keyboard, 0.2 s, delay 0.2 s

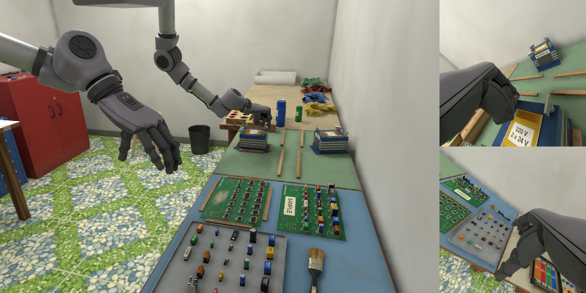R -147 248 517, 0 100 0, 96 0 -27, 96, tips 15 -12 123, 26 105 124, 5 106 125, -16 106 122, -40 102 103. L 207 444 1239, 34 94 9, -85 34 -40, 0, tips 21 -44 80, 21 -51 126, 5 -44 75, -11 -40 66, -27 -37 60. Base. Camera 1316, -1 40 92, 100 2 0

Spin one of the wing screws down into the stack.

L> r1
